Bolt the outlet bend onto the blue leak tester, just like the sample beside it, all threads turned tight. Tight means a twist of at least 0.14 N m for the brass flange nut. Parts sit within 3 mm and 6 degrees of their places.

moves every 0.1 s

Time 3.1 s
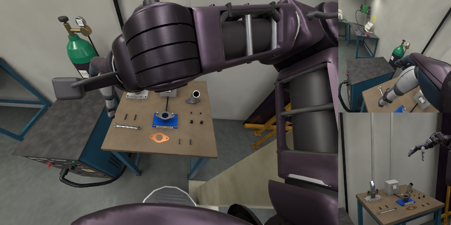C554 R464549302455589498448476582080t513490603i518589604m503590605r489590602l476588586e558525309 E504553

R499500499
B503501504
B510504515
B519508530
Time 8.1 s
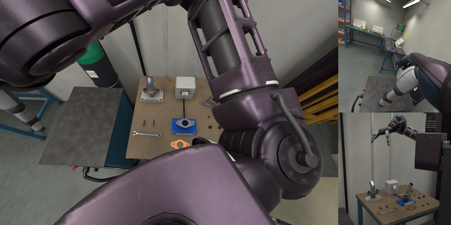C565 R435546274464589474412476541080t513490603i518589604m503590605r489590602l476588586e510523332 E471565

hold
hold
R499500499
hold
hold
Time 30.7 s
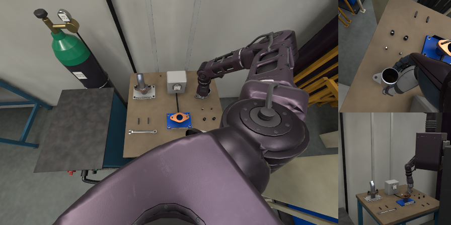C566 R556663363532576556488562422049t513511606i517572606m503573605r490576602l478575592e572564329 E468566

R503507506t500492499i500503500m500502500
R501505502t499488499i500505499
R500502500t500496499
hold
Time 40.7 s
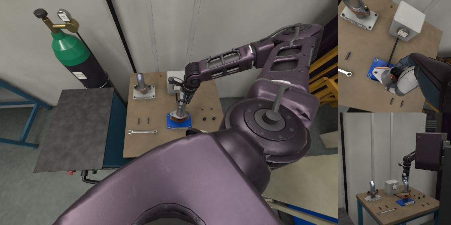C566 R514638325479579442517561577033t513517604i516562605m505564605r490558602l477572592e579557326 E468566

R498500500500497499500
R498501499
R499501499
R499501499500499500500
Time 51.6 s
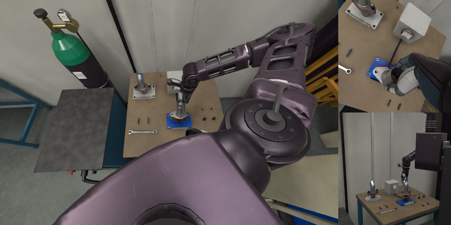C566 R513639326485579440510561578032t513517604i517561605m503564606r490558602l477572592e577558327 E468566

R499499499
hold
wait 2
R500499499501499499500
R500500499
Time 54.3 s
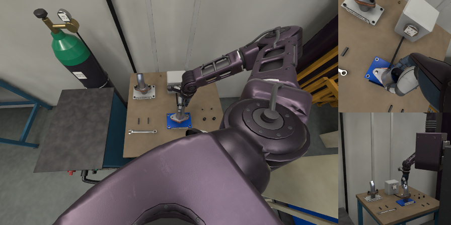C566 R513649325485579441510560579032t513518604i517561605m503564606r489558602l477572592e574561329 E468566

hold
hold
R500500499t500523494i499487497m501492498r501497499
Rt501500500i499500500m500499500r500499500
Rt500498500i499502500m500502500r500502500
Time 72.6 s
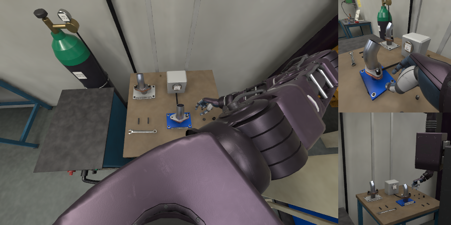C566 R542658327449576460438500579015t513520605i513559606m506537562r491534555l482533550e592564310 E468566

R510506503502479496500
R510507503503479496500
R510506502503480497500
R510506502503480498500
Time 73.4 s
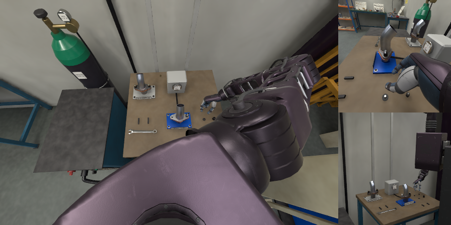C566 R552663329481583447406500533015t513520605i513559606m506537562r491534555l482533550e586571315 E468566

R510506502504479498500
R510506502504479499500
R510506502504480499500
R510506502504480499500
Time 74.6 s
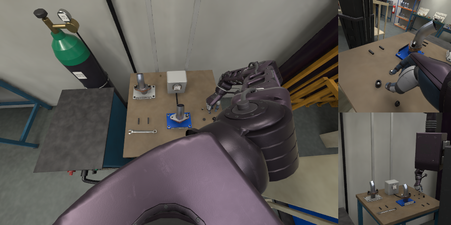C566 R565671332517589459408500461015t513520605i513559606m506537562r491534555l482533550e573581321 E468566

R502501499501494500500
hold
hold
hold
R502504495
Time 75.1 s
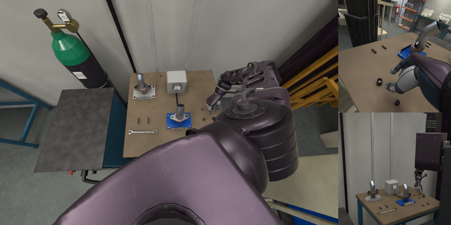C566 R566671332519590460410500456015t513520605i513559606m506537562r491534555l482533550e573582321 E468566

R504508491
R506512487
R506514487
R505515489
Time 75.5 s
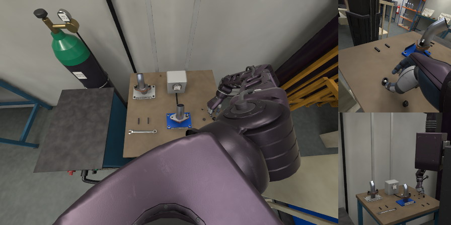C566 R568675329519590460410500456015t513520605i513559606m506537562r491534555l482533550e572585320 E468566

R503514492
R501511494
R500508496
hold
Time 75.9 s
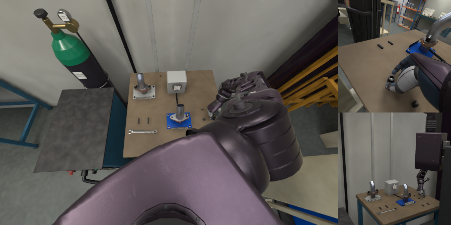C566 R569681326519590460410500456015t513520605i513559606m506537562r491534555l482533550e570590318 E468566

hold
hold
Rt500506500i500494500
hold
Rt500506500i500493500
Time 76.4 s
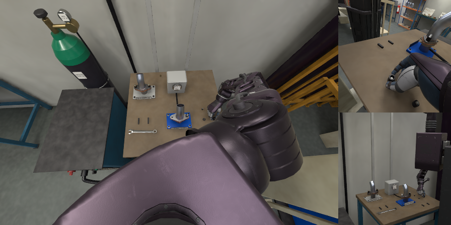C566 R569681326519590460410500456009t513524605i513554606m506537562r491534555l482533550e569590318 E468566

Rt499506500i500493500
Rt500506500i501493500
Rt500503499i500496499
Rt501508497i501492497m500500499r500500499l500500499
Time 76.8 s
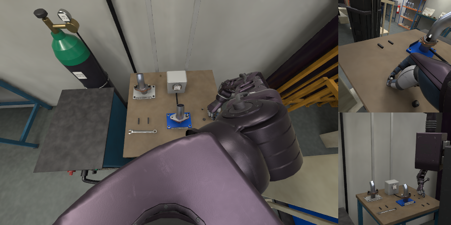C566 R569681326519590460410500456004t513527606i513551607m506537562r491534555l482533550e569590318 E468566

Rt501512495i502487494m500500497r500500498l500500498
Rt501514495
Rm500500497r500500498l501500498
Rt501513496i502488496m500500497r500500498l501500498
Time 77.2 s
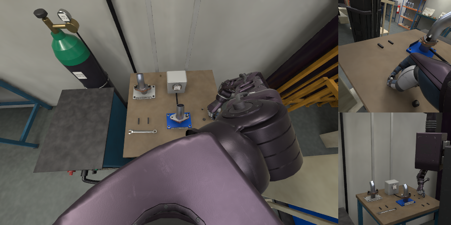C566 R569681326519590460410500456003t512528604i513550605m506537559r491534553l482533548e569590318 E468566

R499496499r500500498
R499492499
R499486499m500500497r500500498l500500498
R499483499
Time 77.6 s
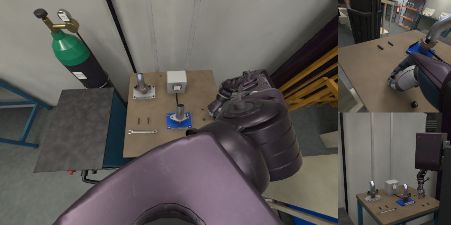C566 R569678326520590460410500456003t512528604i513550605m506537556r491534551l482533546e572587318 E468566

R499483499
R499486499t502513496m500500498r500501498l500501498
R498492499e503491503
hold
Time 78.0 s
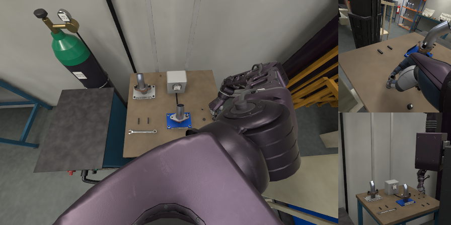C566 R569673326520590460410500456003t513528604i513550606m506537554r492535548l482534544e576580319 E468566

hold
Rm500501499r500501499l500501499
hold
R496497499
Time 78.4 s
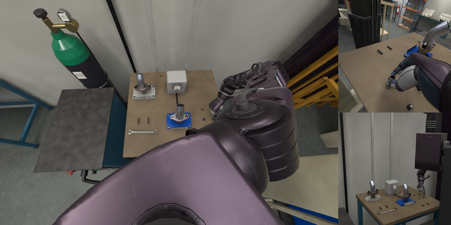C566 R569673326519590460410500456004t513528604i513550606m506538553r492536547l482535543e576580320 E468566

R490493498500499500500
R485484496500498500500
R482475491500498500500
R484464484500498500500
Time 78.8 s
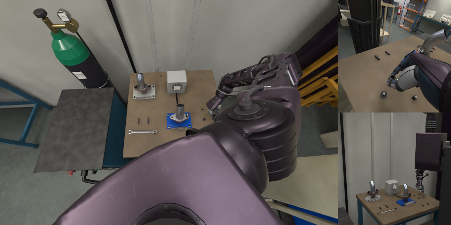C566 R564666323521590461411500454004t513528604i513550606m506538552r492536547l482535543e580573320 E468566

R488456478500498500500
R491450474500497500500
R492449473500497500500
R485451474499495500500
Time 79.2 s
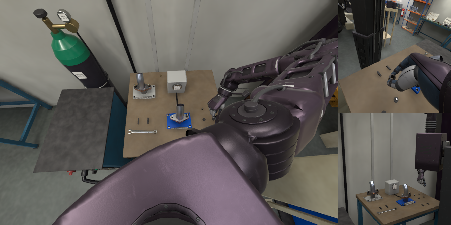C566 R560646314522590463413501450004t513528604i513550606m506538552r492536547l482535543e591557313 E468566

R473457479499493501500
R460465485499491500500
R450476492499490500500
R443487498499489500500
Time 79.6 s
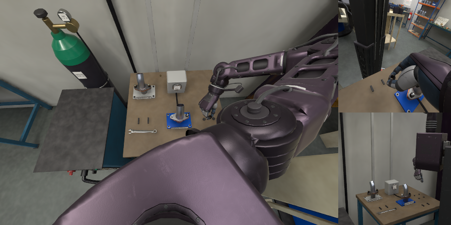C566 R544634309527590466421501439004t513528604i513550606m506538552r492536547l482535543e593553311 E468566

R441495502499489500500
R441499505499489500500
R441501506500489500500e455523535
R442504509500489501500
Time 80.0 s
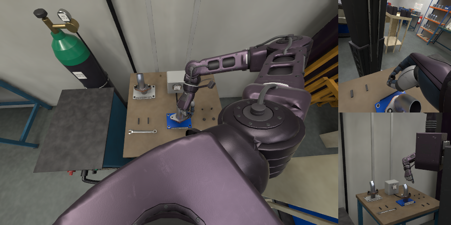C566 R521634311532590470431500428004t513528604i513550606m506538552r492536547l482535543e579564324 E468566

R445509513500489501500
R453518521500490500500e444516526
R466527529500492500500e446508522
R480533532501494500500e453505516
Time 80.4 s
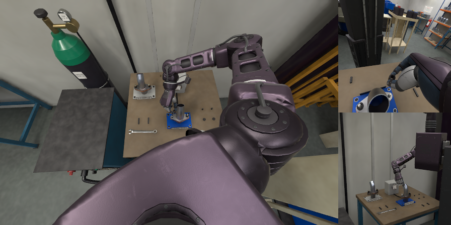C566 R505642320536589473441500419004t513528604i513550606m506538552r492536547l482535543e557570335 E468566

R491536529501496501500e463509508
R497530514501497501500e474508504
R501518493501498501500e491503501
R501510483501498500500
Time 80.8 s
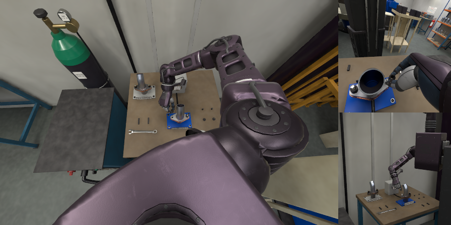C566 R504653323536590475444499417004t513528604i513550606m506538552r492536547l482535543e546573337 E468566

R501509486
R500508493
hold
R500501499
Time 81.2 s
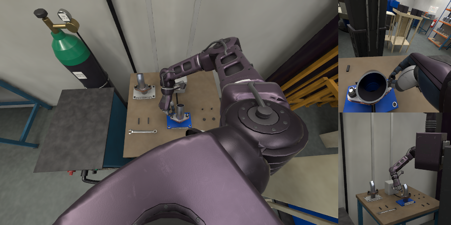C566 R504655321537590475445500417004t513528604i513550606m506538552r492536547l482535543e545574337 E468566

hold
hold
hold
R500501498501500500500
R500503498
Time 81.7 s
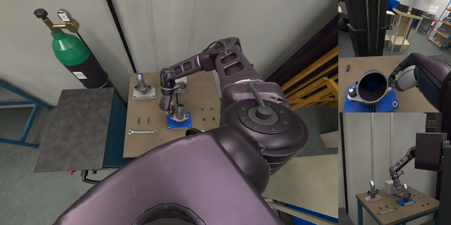C566 R504656321537590476445500417004t513528604i513550606m506538552r492536547l482535543e545574337 E468566

R500503498
R500502499
hold
R499500499
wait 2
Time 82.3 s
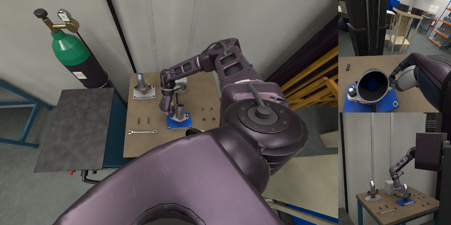C566 R504656321537590476445500417004t513528604i513550606m506538552r492536547l482535543e545575337 E468566

hold
R500500499
R500501499
R499502499
R499503499
R499503499
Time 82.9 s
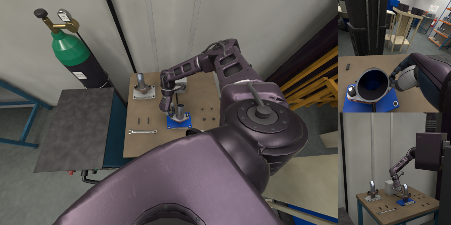C566 R504657321537590476445500417004t513528604i513550606m506538552r492536547l482535543e545575336 E468566

R500503499
R500503499
R500504499
hold
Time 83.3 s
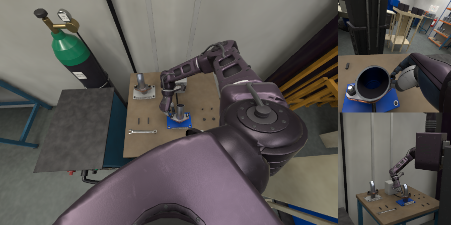C566 R504659321537590476445500417004t513528604i513550606m506538552r492536547l482535543e544576336 E468566

hold
hold
R499502498
R499505498
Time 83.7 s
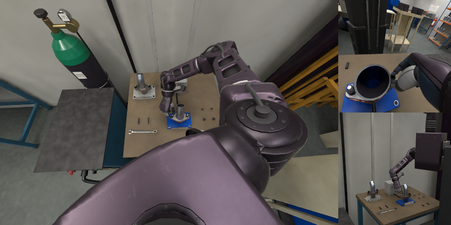C566 R504660321537590476445500417004t513528604i513550606m506538552r492536547l482535543e544577336 E468566

R500508499
R500509499
R499508499
R499505499
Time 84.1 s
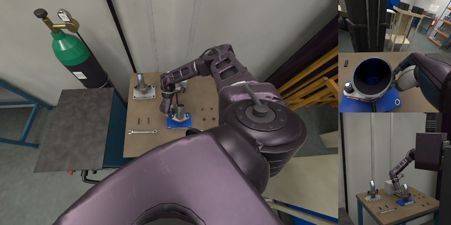C566 R504663321537590476445500417004t513528604i513550606m506538552r492536547l482535543e542579335 E468566

R500503499
R500502499
hold
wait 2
Rt501506498i501494498
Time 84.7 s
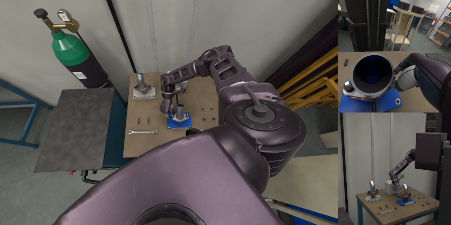C566 R504664321537590476445500417004t513528604i513550606m506538552r492536547l482535543e542580335 E468566

Rt500499500i500499500
Rt500498500i500502500
Rt500496500i500504500
Rt500493500i500508500m500500502r500500501l500500501
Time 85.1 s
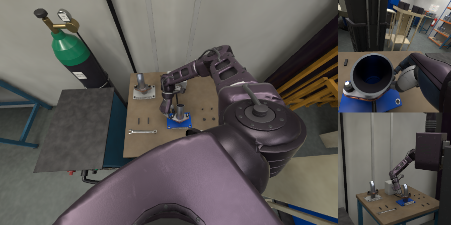C566 R504664321537590476445500417007t513525605i513552606m506538552r492536547l482535543e542580335 E468566

Rt500495500m500498504r500499504l501498502
Ri500504500m500498507r500499503l500498504
Rm500499506r500499505l500499503
Rm499500505r500499504l500500502
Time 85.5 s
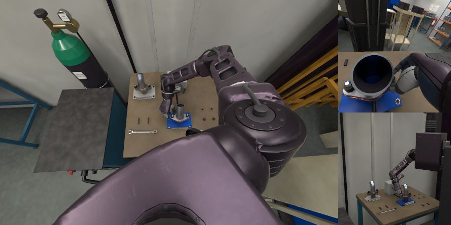C566 R504664321537590476445500417014t513520605i513559606m506536559r492535551l482533546e542580335 E468566

Ri500499500r500499504l500501503
Rr500500502
Rm500500501l500500501
R499498499r500500501l501499502
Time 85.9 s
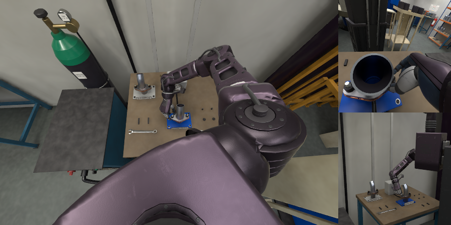C566 R504664321537590476445500417014t513520605i513558606m505536561r492534555l482534549e542580335 E468566

R498494499
R496489501l500500501
R494483503
R492479504
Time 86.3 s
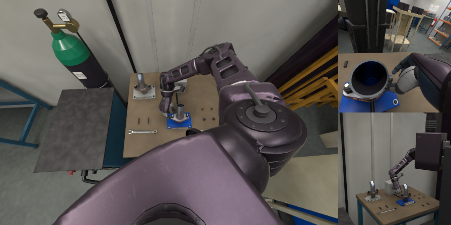C566 R503660322537590476445500417014t513520605i513558606m505536562r492534556l482533550e542577336 E468566

R490477505
R490479505l501499500
R492483504
R495490502
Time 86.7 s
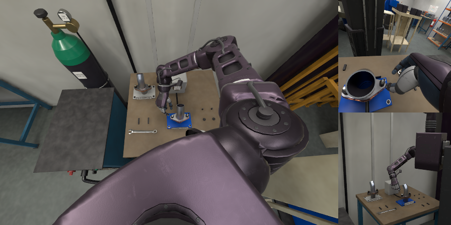C566 R499652324537590476445500417014t513520605i513558606m505536562r492534556l482533550e542573338 E468566

R498495500
hold
hold
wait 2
R499500499
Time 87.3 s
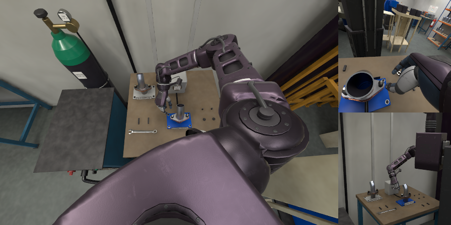C566 R499651325537590476445500417014t513520605i513558606m505536562r492534556l482532550e542573338 E468566

R496500499500501501500
R489500501500504503500
R478499504501509506500e498499500
R466497509502515510500e496498501
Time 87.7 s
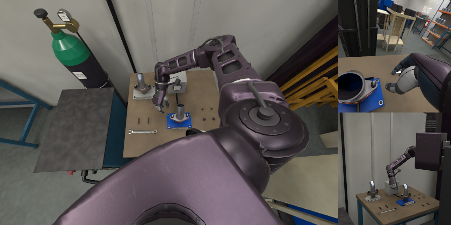C566 R493651326529592474438497422014t513520605i513558606m505536562r492534556l482532550e541573338 E468566

R455495515504521514500e495497502
R447491523505527516500e497498501
R439486533505532519500e495499501
R435480545506537520500e494499501
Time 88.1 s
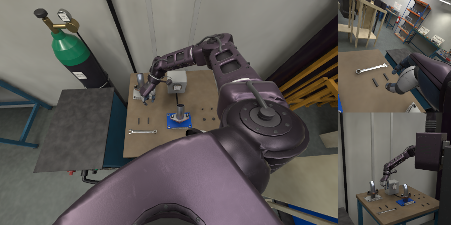C566 R473648334503596473418487445014t513520605i513558606m505536562r492534556l482532550e539572338 E468566

R436475557507542520500e493499501
R443470570506547520500e494498501
R454467580505551518500e493499501
R468465588504555516500e492499501
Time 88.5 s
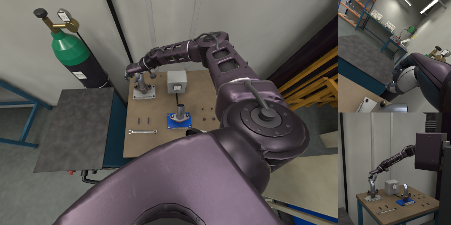C566 R447635366463593494407463508014t513520605i513558606m505536562r492534556l482532550e535571339 E468566

R485466592502557513500
R504471589500558510500
R521477581497558507500e493500500
R535484570493557505500e493500500
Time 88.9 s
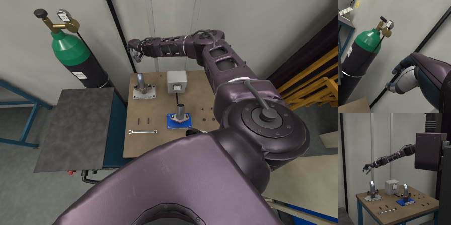C566 R450625401459588524445455571014t513520605i513558606m505536562r492534556l482532550e531570339 E468566

R545494554489553501500e492501500
R548501537487549499500
R549506521484545497500
R546509508483541497500
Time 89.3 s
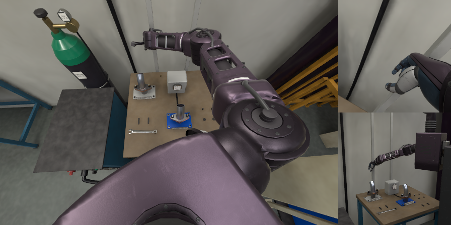C566 R468626415478594527500473596014t513520605i513558606m505536562r492533554l482532550e528570340 E468566

R545510500482536496500
R543512496482531496500
R539512493483525497500m500502503
R536508492487520499500i497505500m500501501
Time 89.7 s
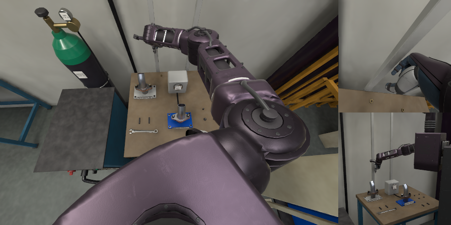C566 R482630412490599511536493593014t513520605i513556606m505536562r492534556l482532550e526569339 E468566

R520504490489513499500i498504500
R505501490493508499500i499501500
hold
R498499497
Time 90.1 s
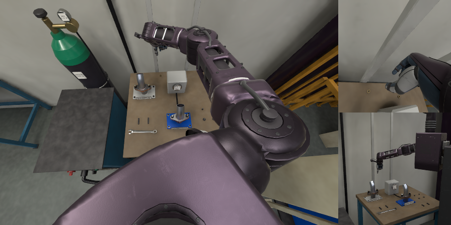C566 R484631409492600504545500589015t513520605i512558606m505537563r492534556l482532550e525569339 E468566

hold
hold
hold
hold
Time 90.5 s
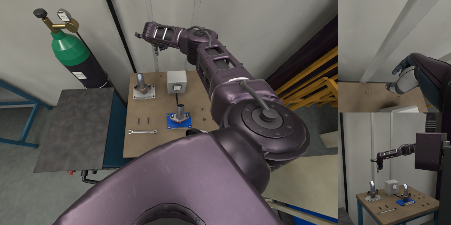C566 R485631409492600504545500589015t513520605i512558606m505537563r492534556l482532550e524569339 E468566

hold
R499498497
hold
hold
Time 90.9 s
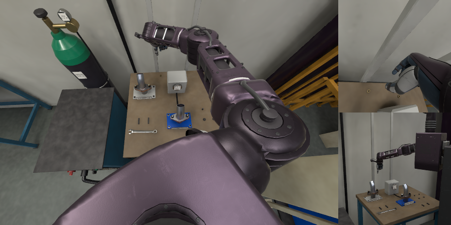C566 R485631409492600504545500589015t513520605i512558606m505537563r492534556l482532550e525569339 E468566

R500499498
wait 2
Ri500501500
Rt500494501i500508501
Rt500483501i500519501
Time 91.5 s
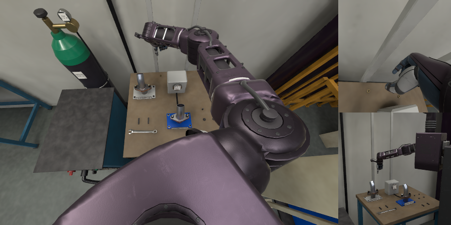C566 R485631409492600504545500589020t513517605i512563606m505537563r492534556l482532550e525569339 E468566

Rt500475500i500526499
Rt500476498i500522497
hold
Rt500493498
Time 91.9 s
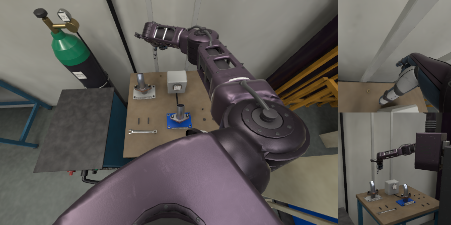C566 R485631409492600504545500589058t512491604i512588604m505537563r492534556l482532550e525569339 E468566

hold
hold
Rt500508500i500492501
Rt500513496i500488496
Rt500515489i500488492
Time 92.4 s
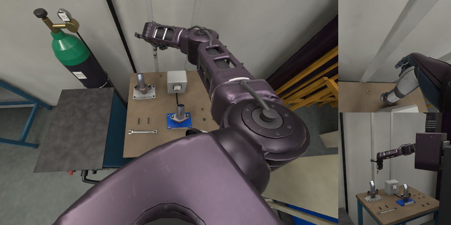C566 R485631409492600504545500589044t513500602i512577603m505537563r492534556l482532550e525569339 E468566

Rt500512487i500489487
Rt501511491i501490491
Rt501511496i501490495
Rt501510499i501490499
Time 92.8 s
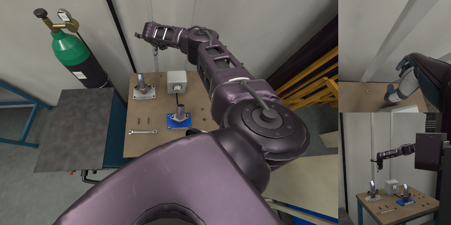C566 R485631409492600504545500589023t514515591i513564592m505537563r492534556l482532550e525569339 E468566

Rt501504499i501495499
Rt500501500i501495500
hold
Rt500501500
Rt500503500
Rt500504498i500495498m500500499r500500499
